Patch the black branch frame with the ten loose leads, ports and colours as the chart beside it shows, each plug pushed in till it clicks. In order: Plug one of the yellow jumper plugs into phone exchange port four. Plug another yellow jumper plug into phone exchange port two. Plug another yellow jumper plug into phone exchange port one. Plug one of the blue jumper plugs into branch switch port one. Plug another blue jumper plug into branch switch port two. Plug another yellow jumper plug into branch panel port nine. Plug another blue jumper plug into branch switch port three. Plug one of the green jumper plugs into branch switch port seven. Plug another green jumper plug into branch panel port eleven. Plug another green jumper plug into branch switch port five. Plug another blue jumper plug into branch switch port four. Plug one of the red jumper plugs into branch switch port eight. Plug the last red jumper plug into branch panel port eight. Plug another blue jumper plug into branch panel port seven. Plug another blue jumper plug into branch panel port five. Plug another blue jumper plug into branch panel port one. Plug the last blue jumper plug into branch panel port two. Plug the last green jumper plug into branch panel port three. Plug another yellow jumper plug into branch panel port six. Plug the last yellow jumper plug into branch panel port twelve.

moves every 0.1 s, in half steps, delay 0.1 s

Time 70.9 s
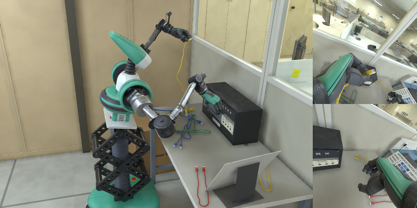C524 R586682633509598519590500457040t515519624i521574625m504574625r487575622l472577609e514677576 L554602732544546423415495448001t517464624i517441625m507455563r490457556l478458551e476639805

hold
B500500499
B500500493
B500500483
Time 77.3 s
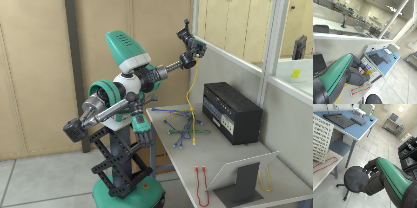C524 R496682546520598505526500403040t515519624i521574625m504574625r487575622l472577609e405677564 L561601631484546413401495515001t516464624i517441625m507455563r490457556l478458551e556637739

L645500456500460500500
L651500454500462500500
L649502454500466500500
L643504456500468500500
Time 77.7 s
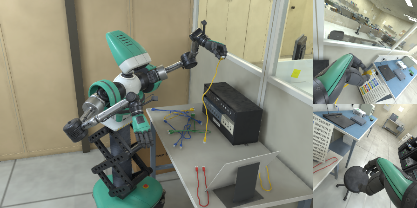C524 R496682546520598505526500403040t515519624i521574625m504574625r487575622l472577609e405677564 L592602622508547412401494488001t516464624i517441625m507455563r490457556l478458551e557634728

L632508461500470500500
L613516466499472498500
L580528475499476498500
L546540485502478499500
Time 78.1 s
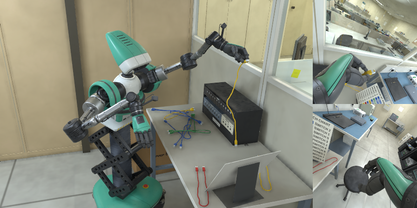C524 R496682546520598505526500403040t515519624i521574625m504574625r487575622l472577609e405677564 L618604614524548415405494469001t516464624i517441625m507455563r490457556l478458551e554631712

L505552497504480499500
L470564506506482501500
L443576516507486503500
L426584520508488504500e514518551
